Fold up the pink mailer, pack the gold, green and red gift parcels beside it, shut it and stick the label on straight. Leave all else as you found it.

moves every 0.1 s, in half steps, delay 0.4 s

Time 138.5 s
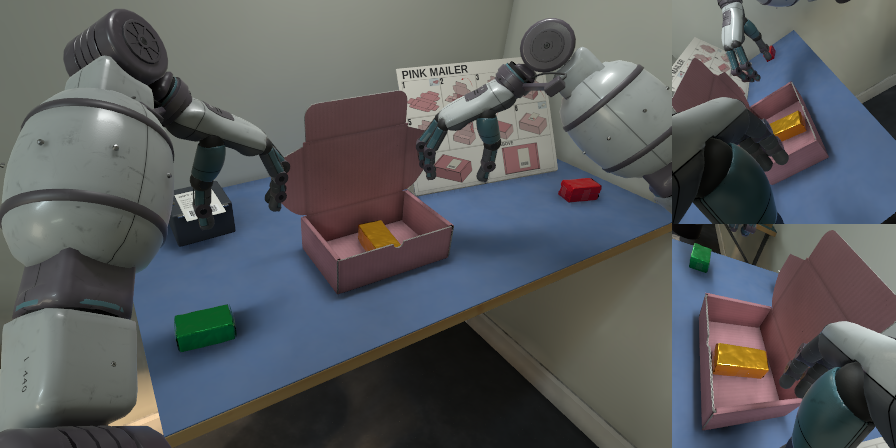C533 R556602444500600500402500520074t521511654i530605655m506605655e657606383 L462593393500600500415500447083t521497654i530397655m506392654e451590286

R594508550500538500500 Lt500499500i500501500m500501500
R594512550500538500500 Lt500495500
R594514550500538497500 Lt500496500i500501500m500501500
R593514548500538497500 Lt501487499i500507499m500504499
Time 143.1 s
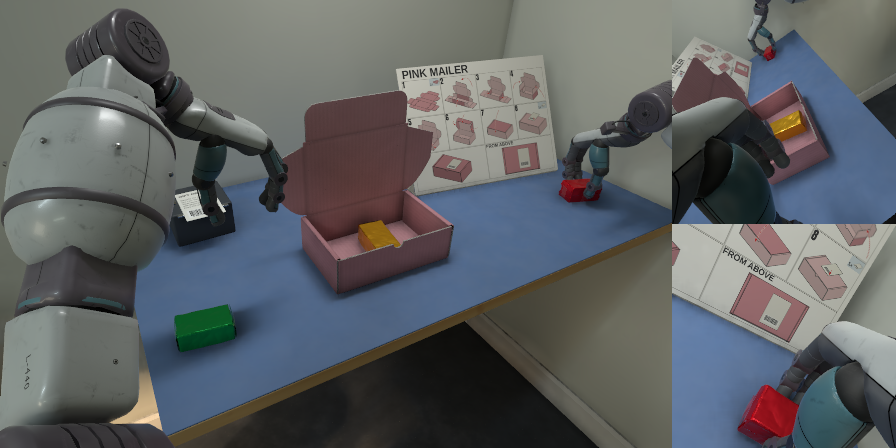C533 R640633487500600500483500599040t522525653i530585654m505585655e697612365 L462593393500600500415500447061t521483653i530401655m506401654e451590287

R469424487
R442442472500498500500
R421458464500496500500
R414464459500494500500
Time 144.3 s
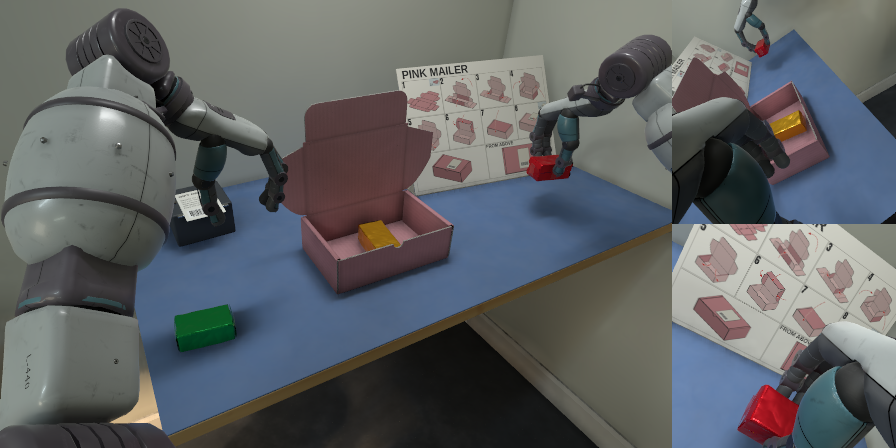C533 R608610470500600500479500598040t522525653i530585655m505585655e685610372 L462593393500600500415500447061t521483653i530401655m506401654e451590287

R406488453
R406490453499496501500
R407492454497494500500
R407492454
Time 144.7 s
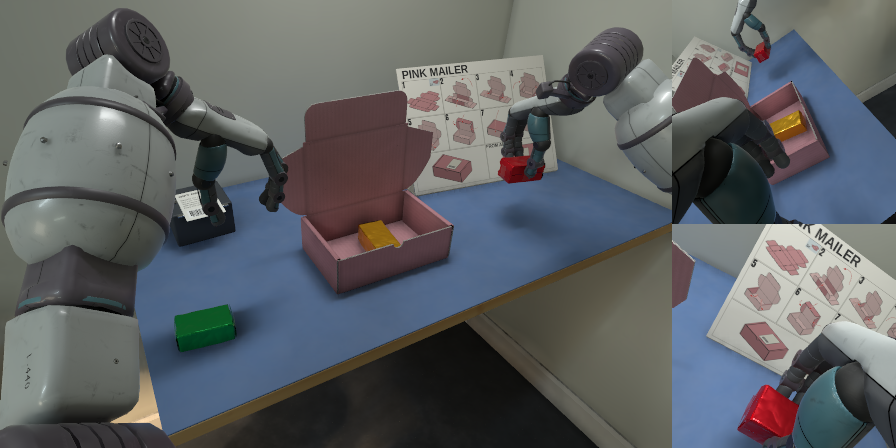C533 R586605459500600501475499597040t522525653i530585655m505585655e672612376 L462593393500600500415500447061t521483653i530401655m506401654e451590287

R406494453500496500500e436500510
R405496454500494500500e437500508
R406496456500494500500e432500505
R404500457e428502504
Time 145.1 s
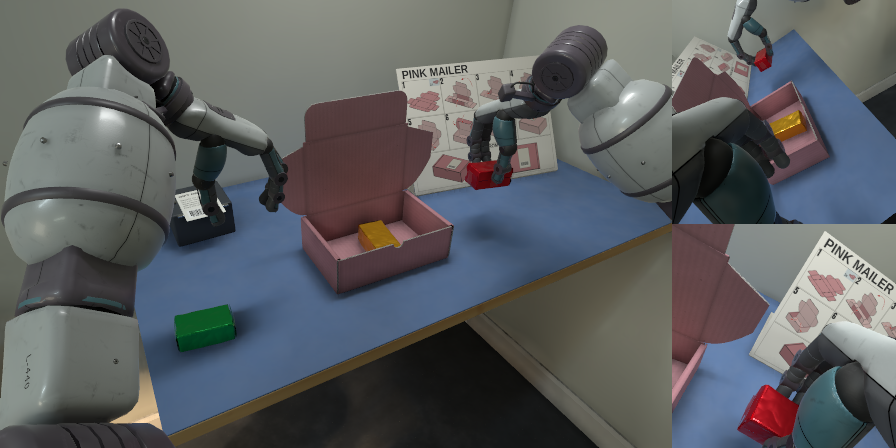C533 R568604450500600500472500596040t522525653i530585655m505585655e661613378 L462593393500600500415500447061t521483653i530401655m506401654e451590287

R403500458500496500500
R403504458500496500500
R403502461501496501500
R404506463501494501500
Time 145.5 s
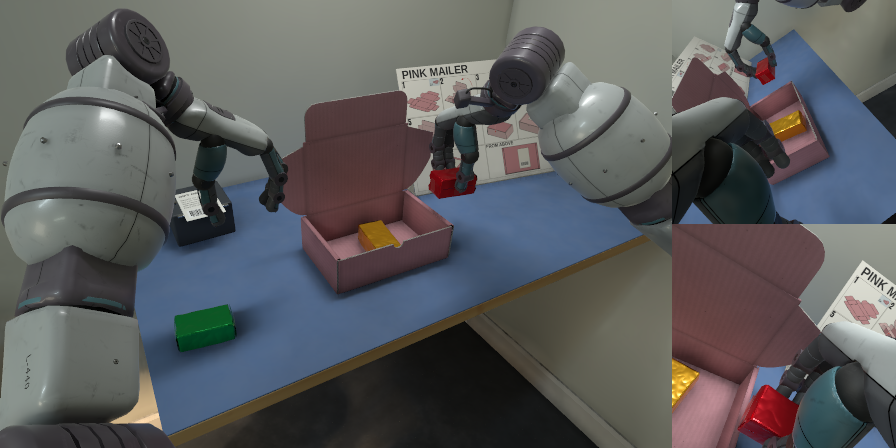C533 R548603440500600500469500595040t522525653i530585655m505585655e647613380 L462593393500600500415500447061t521483653i530401655m506401654e451590287

R403506464
R401508468500496500500e425488492
R400510470500496500500e427486491
R406510474e438478497
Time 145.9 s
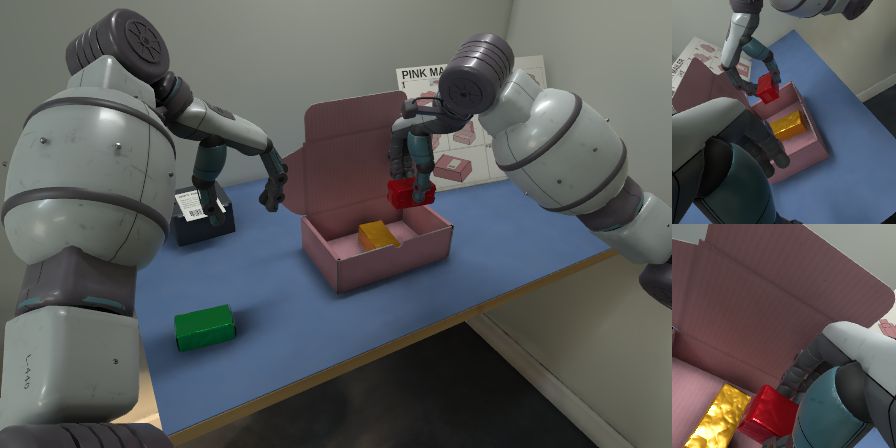C533 R524604430500600500465500594040t522525653i530585655m505585655e626613379 L462593393500600500415500447061t521483653i530401655m506401654e451590287

R443506484e466482501
R482502495
Rt502516498i499491498m501492498
R504500502
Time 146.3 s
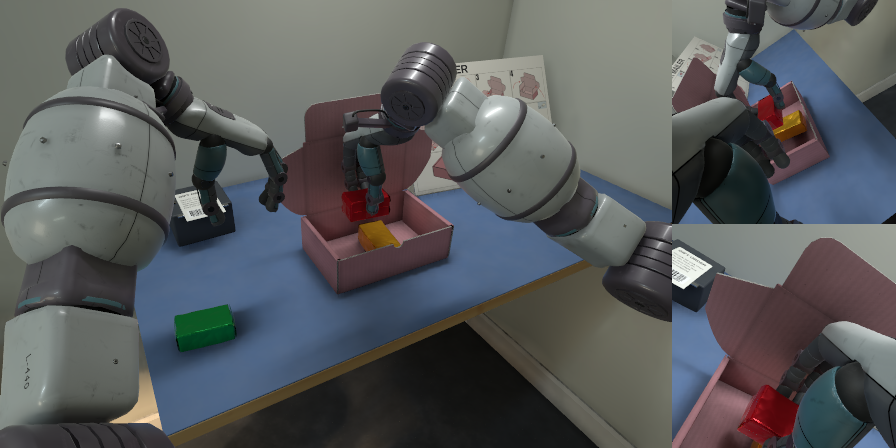C533 R506606424500600500463500593040t522525653i530585655m505585655e614611378 L462593393500600500415500447061t521483653i530401655m506401654e451590287

hold
hold
hold
R500500500
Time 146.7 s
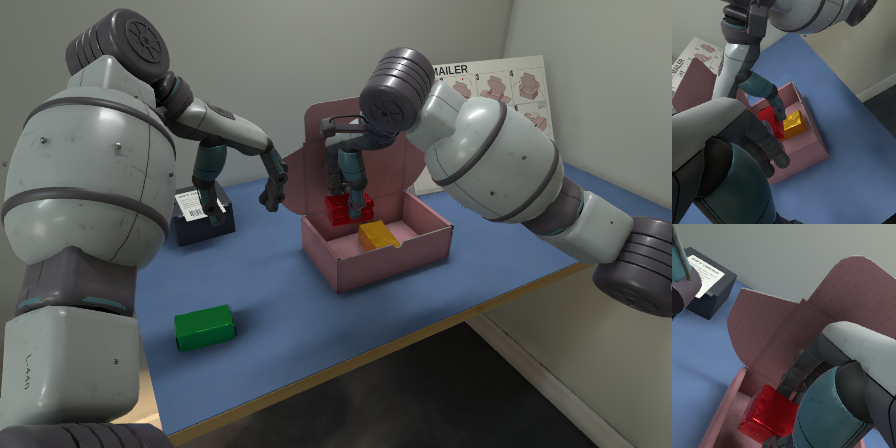C533 R501606423500600500463500593040t522524653i530585655m506584655e609609378 L462593393500600500415500447061t521483653i530401655m506401654e451590287

hold
Rt500516497
hold
hold
R500530506
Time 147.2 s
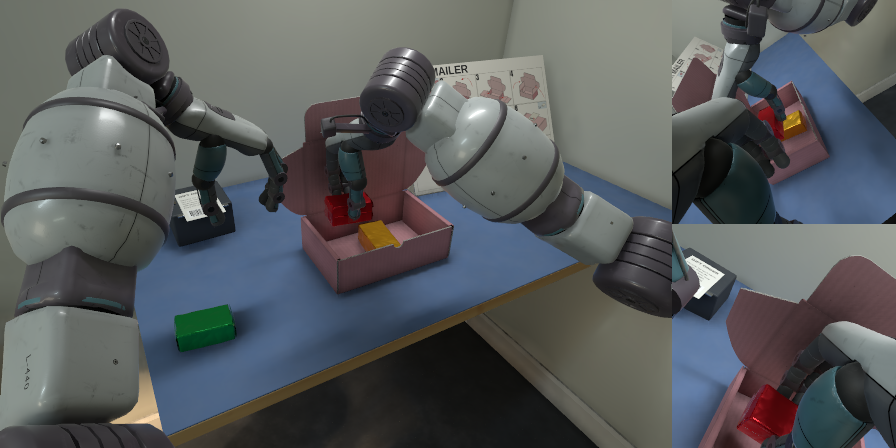C533 R501606423500600500463500593040t523524654i529585655m506584655e609609378 L462593393500600500415500447061t521483653i530401655m506401654e451590287

R500560508
R501574507
R501568501
R500564500e518526487
R499558499e516522488
R500546500t499516497i500491498e512520489
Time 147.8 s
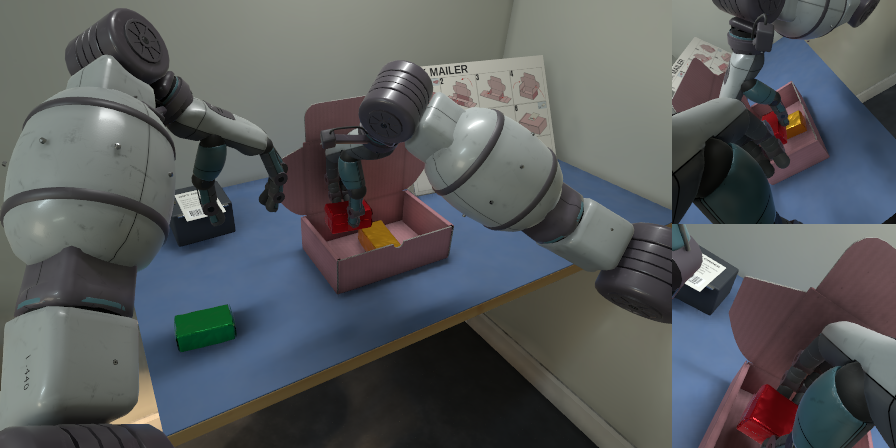C533 R501612424500600500463500593040t523524654i529585655m506584655e610612377 L462593393500600500415500447061t521483653i530401655m506401654e451590287

R501538499e509518492
R501520501
hold
hold
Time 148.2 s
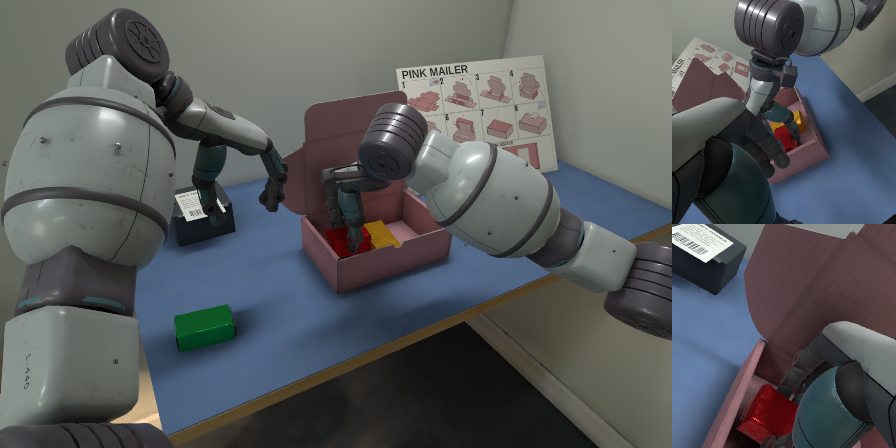C533 R501626424500600500463500593040t523524654i529585655m506584655e614618374 L462593393500600500415500447061t521483653i530401655m506401654e451590287

hold
Rt499512498i500493499m500494498
Rt500504499i500498499m500498499
Rt500499500i500501500m500501500
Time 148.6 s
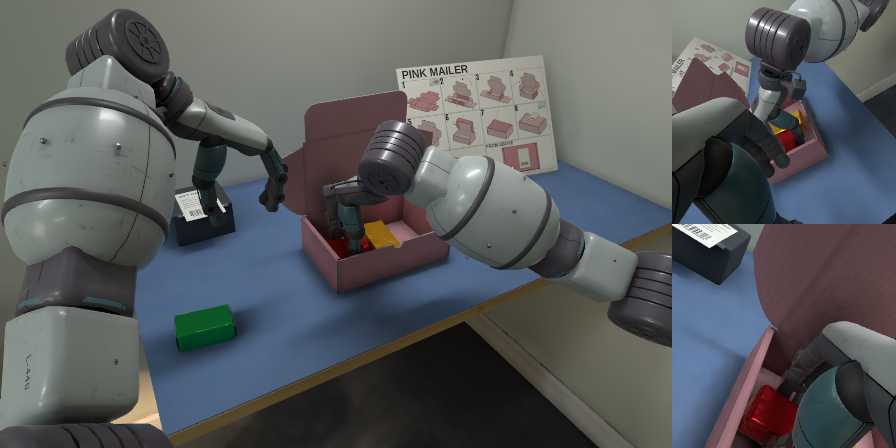C533 R501631424500600500463500593040t522524654i530585655m506584655e615620373 L462593393500600500415500447061t521483653i530401655m506401654e451590287

hold
Ri500501500m500501500
Rt500499500i500501500m500501500
Rt500497500i500503500m500503500
Rt500496500i500506500m500506500
Rt499498500i500505500m500506500
Rt499501500
R500496500t499503500
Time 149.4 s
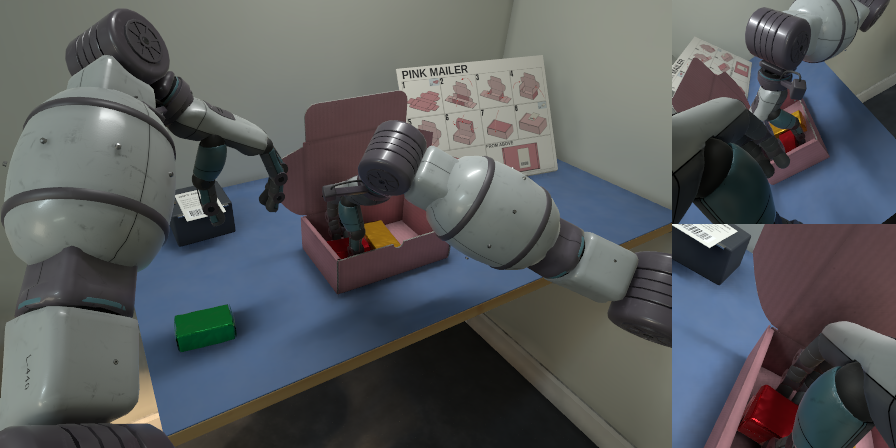C533 R501631424500600500463500593045t522522654i530587655m506586655e615620373 L462593393500600500415500447061t521483653i530401655m506401654e451590287

R500474500t500504500
R500444500m500501499
R500418500
R499410499
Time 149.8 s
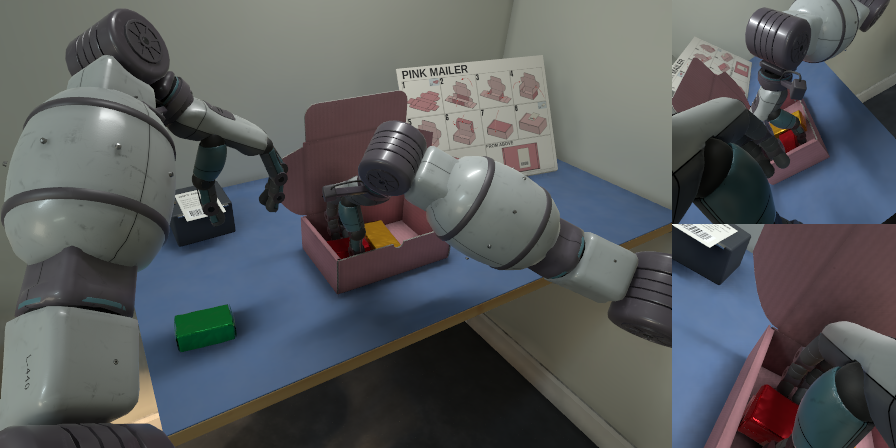C533 R501631424500600500463500593052t522520654i530592655m506592655e615620373 L462593393500600500415500447061t521483653i530401655m506401654e451590287

R499440499
hold
hold
hold
